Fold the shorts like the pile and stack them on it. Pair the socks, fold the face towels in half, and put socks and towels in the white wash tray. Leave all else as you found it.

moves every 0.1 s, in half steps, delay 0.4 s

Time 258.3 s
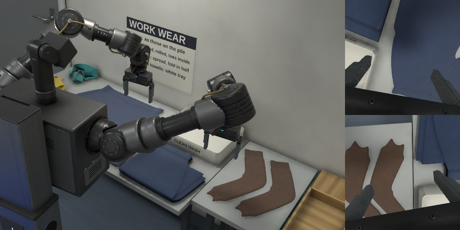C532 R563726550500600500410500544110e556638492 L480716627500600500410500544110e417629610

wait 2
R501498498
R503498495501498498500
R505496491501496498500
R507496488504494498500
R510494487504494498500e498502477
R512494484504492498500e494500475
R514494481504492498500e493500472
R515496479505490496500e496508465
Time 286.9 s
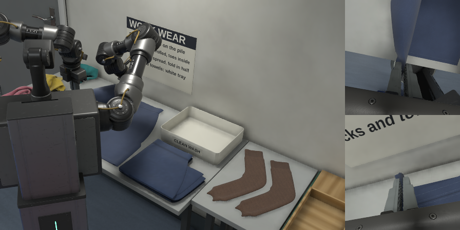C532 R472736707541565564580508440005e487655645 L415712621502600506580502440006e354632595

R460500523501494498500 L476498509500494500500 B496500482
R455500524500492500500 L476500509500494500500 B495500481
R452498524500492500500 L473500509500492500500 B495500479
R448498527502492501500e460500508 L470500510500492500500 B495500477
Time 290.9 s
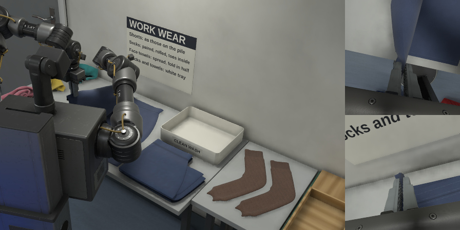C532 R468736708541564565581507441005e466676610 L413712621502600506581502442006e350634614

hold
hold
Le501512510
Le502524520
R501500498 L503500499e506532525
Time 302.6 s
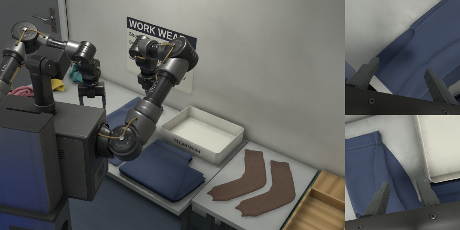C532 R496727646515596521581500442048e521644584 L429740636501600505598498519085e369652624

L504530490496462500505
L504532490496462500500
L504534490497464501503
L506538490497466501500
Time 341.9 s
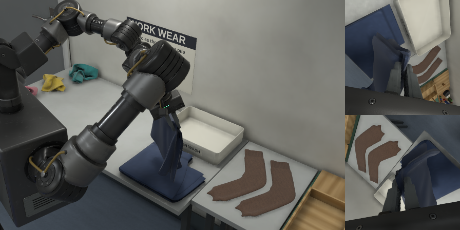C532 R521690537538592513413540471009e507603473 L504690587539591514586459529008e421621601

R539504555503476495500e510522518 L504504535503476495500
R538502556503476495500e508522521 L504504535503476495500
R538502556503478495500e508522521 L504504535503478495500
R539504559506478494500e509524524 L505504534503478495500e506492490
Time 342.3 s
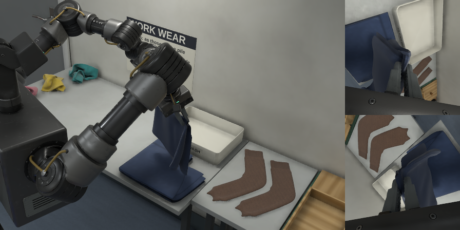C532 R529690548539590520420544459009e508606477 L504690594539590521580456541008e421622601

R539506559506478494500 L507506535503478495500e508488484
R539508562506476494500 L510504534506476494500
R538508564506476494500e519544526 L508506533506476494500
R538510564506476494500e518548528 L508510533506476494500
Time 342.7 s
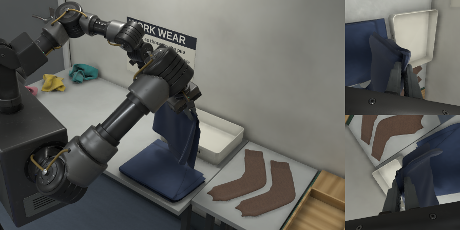C532 R538692561537588529430547446009e510611482 L505692602537588529570453553008e422622600

R539510566506478494500 L509512536503476495500
R539510566506478494500 L511512535503478495500
R532508559505480496500e510548534 L510510530505480496500
R518506535504488498500 L504506517
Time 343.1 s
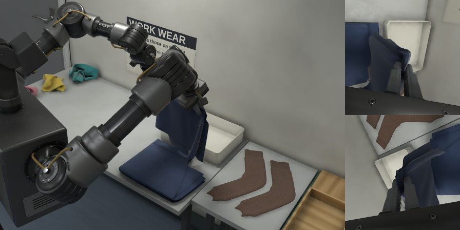C532 R544693571535586536440551438008e513619487 L507693608536586537560449561008e425623598

hold
hold
hold
hold
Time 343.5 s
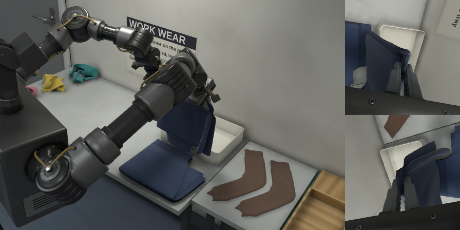C532 R551695584532584543450554432008e514627493 L509696615532584544550446568008e429625596

hold
hold
hold
hold
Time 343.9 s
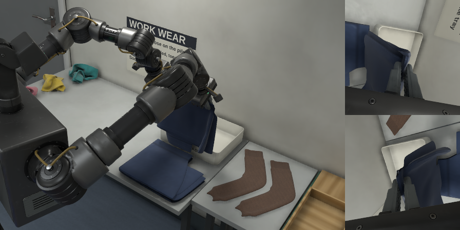C532 R552696584532584544451555432008e514627493 L509696615532584544550445568008e429625596

hold
L500498500
hold
hold
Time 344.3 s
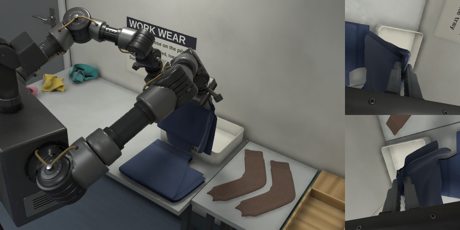C532 R552696584532584544451555432008e514627493 L509696615532584544550446568008e429625596

hold
hold
hold
hold
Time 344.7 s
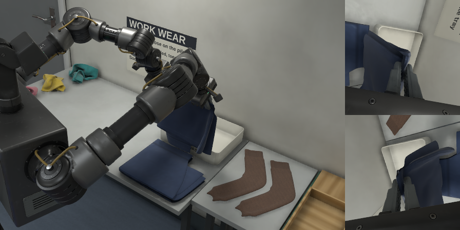C532 R552696584532584544451555432008e514627493 L509696615532584544550446568008e429625596

hold
hold
hold
hold
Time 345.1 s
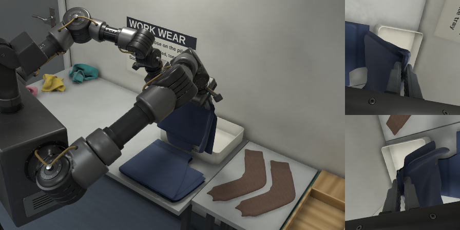C532 R552696584532584544451555432008e514627493 L509696615532584544550446568008e429625596

hold
hold
hold
hold
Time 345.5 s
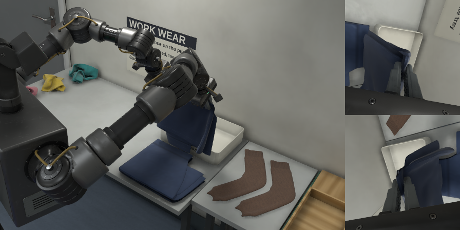C532 R552696584532584544451555432008e514627493 L509696615532584544550446568008e429625596

hold
hold
hold
hold
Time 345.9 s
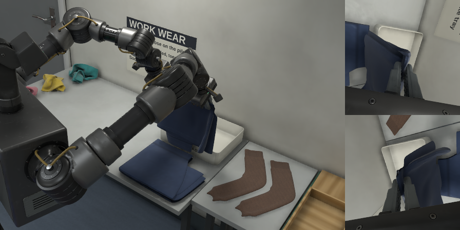C532 R552696584532584544451555432008e514627493 L509696615532584544550446568008e429625596

hold
hold
hold
hold
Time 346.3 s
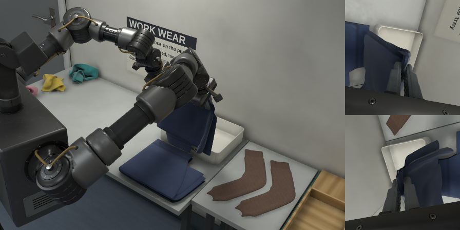C532 R552696584532584544451555432008e514627493 L509696615532584544550446568008e429625596

hold
hold
hold
hold
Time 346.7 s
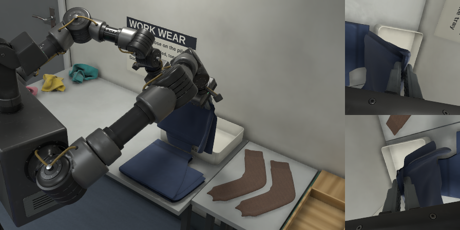C532 R552696584532584544451555432008e514627493 L509696615532584544550446568008e429625596

L500500500
R500510500497500501500 L500510500498498499500
R500522500 L500522500497498501500
R500530500496500502500 L500530500496500502500
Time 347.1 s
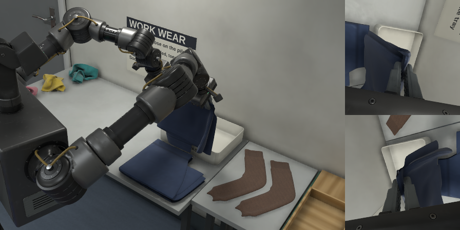C532 R552696584532584544451555432008e514627493 L509696615532584544550446568008e429625596

R500530500496500502500 L499530502496500502500
R498530499495500504500 L498530499496500502500
R497532498 L498530499496500502500
R496530495496500502500 L498532496495500504500
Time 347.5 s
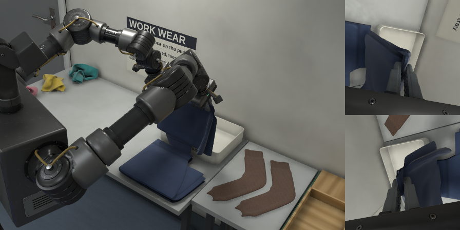C532 R552699584531585543450553431008e514629494 L509699615531585543550447569008e429628597

R495534492495500504500 L495532492495500504500
R493534489495500504500 L491534488495500504500
R489534484495500504500 L487534483494500501500
R483534478495500504500 L483536478494498501500
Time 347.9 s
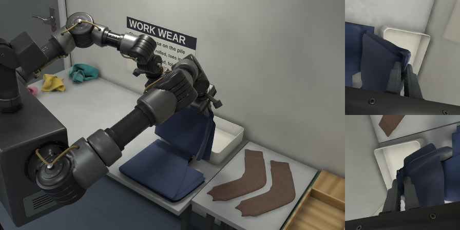C532 R551706584530587540449550430008e515633496 L509705615529587540551450570007e431631598

R481534474495500504500 L481536477496498502500
R481536474495500504500 L481534474495500504500e502506501
R482536472495500504500 L481534474495500504500e501508503
R480534471493498503500 L480534471495500504500
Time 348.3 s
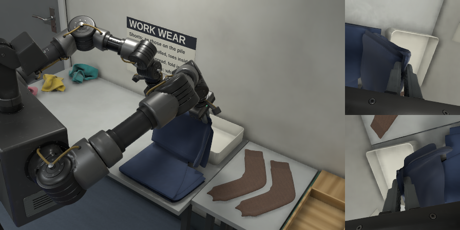C532 R549713580527589537448546428008e517636496 L506714611527589537552454572007e431635600

R479532473 L479534473495500504500
R480532476496500502500e509504489 L481532474
R482532475499500502500e511504486 L481530477
R482532475500500500500 L482530475
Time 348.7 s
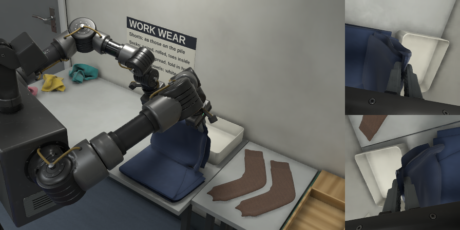C532 R545720575525591534447542426008e519637493 L503721606525591534553458573007e431637600

R482530475 L482530475
R481528474 L481530474
R481528474 L479530473501500498500
R479528473503500499500 L479530473
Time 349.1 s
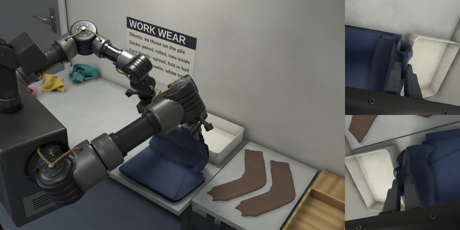C532 R542726571524591533447541426008e522639490 L499726602524591533554459574007e432640602

R479530473 L479530473
R478530470 L479530473
R480530471e519526481 L479528473
R480528471e519528481 L479528473
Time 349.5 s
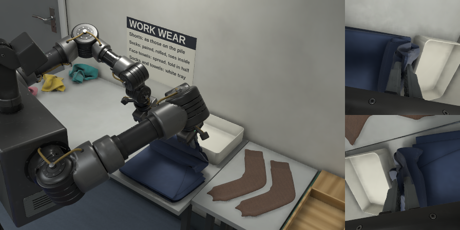C532 R538733565525591534447542427008e524641487 L495733596525591534553458573007e432643602

R479528473 L478528470503500499500
R478528470501500498500 L478528470
R478526470 L478526470
R478528470 L479528473e512510488
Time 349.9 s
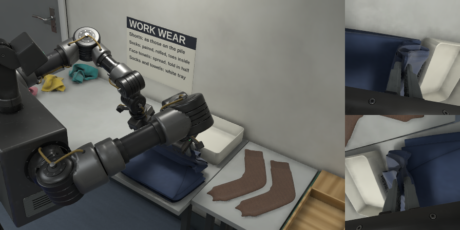C532 R534739559525590535447543427008e528645483 L491739591525591534553458573007e434646602

R479528473 L480526471
R479528473503500499500 L480526471501498498500e519504477
R480524471504500498500 L480526471504498498500e521496470
R478524470504500498500 L477526472505500496500e523498467
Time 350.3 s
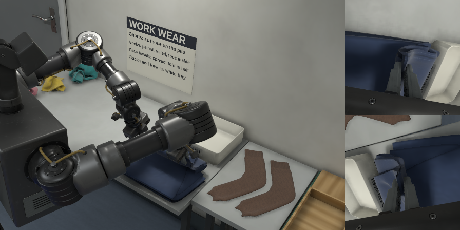C532 R531743554526590535447544427008e530648481 L488743586525590535553457573007e436649600

R478526470504500498500 L477524472505500496500
R479524473505500496500 L477524472504500498500
R479526473 L479526473504500498500
R478526470504500498500 L479524473504500498500
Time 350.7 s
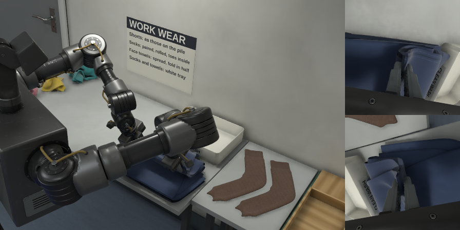C532 R527749549527589537448546428008e532651478 L484749580527589537552454572007e440650594

R480522471504498498500 L480522471504500498500
R487514483 L488514481
hold
R498500499
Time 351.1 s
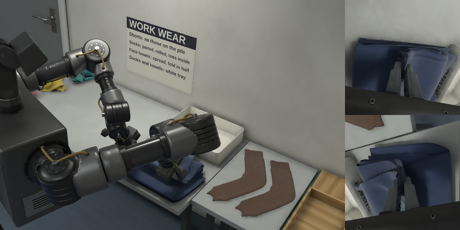C532 R522754543529587540449549429008e533655477 L479754574529587540551451571007e444653589

L499500502
hold
hold
R500500500
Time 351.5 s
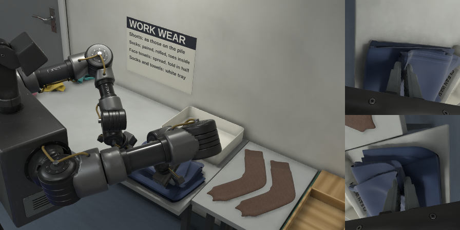C532 R521756541529587541450550430008e534657476 L478756572529587541551450570007e446655587

L498498499
hold
hold
hold
R494502494501500498500 L494504494501500498500e507496485
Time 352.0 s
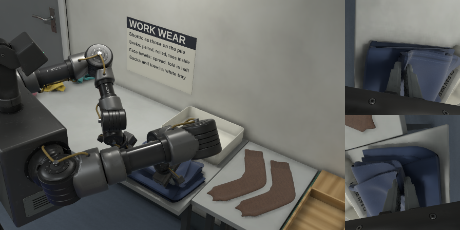C532 R521756541529587541450550430008e534657475 L478756572529587541551450570007e446655587

R491506488504500498500 L490506489502500497500e512494472
R489508484505500496500 L489508484505500496500e517494466
R489508484 L491506485e516496463
R489508484504500498500 L489508484504500498500e516498463
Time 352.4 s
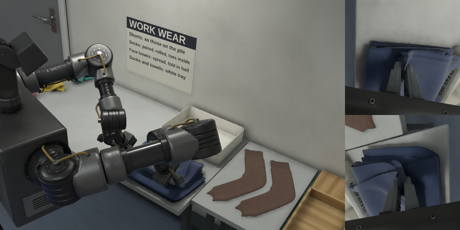C532 R521756541529587541450550430008e534657475 L478755572529587541551450570007e446655586

R491508485504500498500 L488508485504500498500e513504471
R489508484504500498500e508524491 L488508485505500496500
R488508485504500498500e507528488 L490508487
R492506490e505520491 L492506490
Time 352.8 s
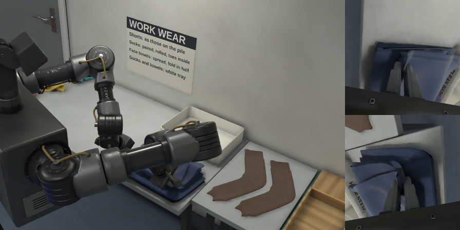C532 R519757538531585543451553431008e535659475 L476757569531585543550447568008e450654579

Re504510498 L494504494500498500500
hold
hold
hold
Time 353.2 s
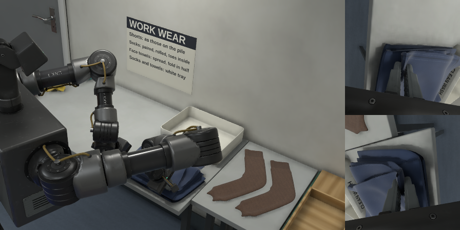C532 R517759535532583546452556433009e536663472 L474758567533583545549444567008e452655575

hold
hold
hold
hold
hold
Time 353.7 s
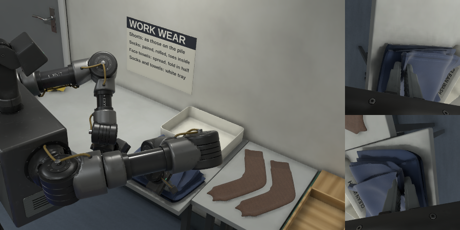C532 R517759535533583546452556433009e536664472 L474758566533582546548443567008e452656574

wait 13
R505486503497500501500 L502488504496500502500
R509472508496500502500 L507472507495500504500
R510460513495500504500 L510460513495500504500
R512456515 L512458515495500504500
R513454517496500502500 L513456517495500504500
R515456518494500501500 L515456518495500504500
R516456519493500503500 L516454519496500502500
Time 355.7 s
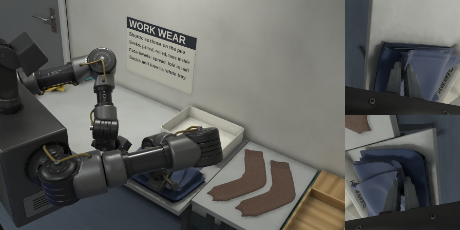C532 R518753537531584544451554432008e536660472 L475753568532584544549446568007e450651577

R515454521e491454499 L517454522496500502500
R517450522 L517452522497500501500
R518448525 L519450526
R520448529 L520448529e473458517
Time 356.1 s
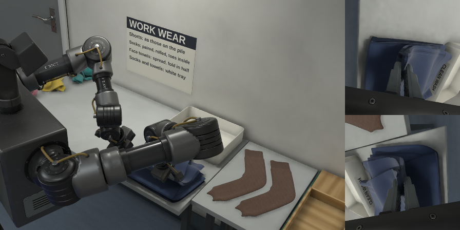C532 R521746540530586541450551430008e534652472 L478745571530586541551449570007e445644584

R523446531 L522446532
R524444534 L524444534
R526442535 L524444534
R526442537 L527442536
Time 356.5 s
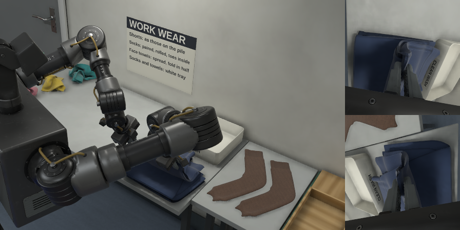C532 R524736545529586541450550430008e532644472 L481736576529587540551450570007e440636588

R529442537 L526442537
R526444537 L526442537
R528442538e482468515 L528442538
R528442538 L528442538
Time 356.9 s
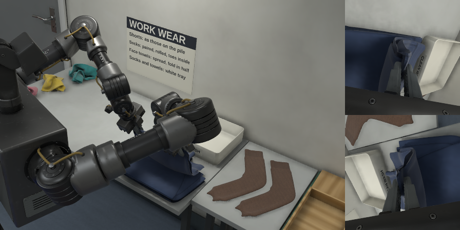C532 R529725552529586541450550430008e530638473 L486724583529587540551450570007e434629592

R528444538 L528446538
R526448537 L526446537e485476498
R527448536 L526448537e487476494
R526446535504500498500 L526448535504500498500
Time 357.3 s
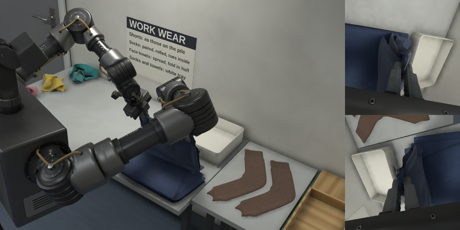C532 R535713560529586541450550430008e527632475 L492713590529587540551450570007e429624594

R524446534505500496500 L524446534506500494500
R524444534506500494500 L524444534508500495500
R524444534508502495500 L523442535508498495500
R526446535508502495500 L526448535508498495500
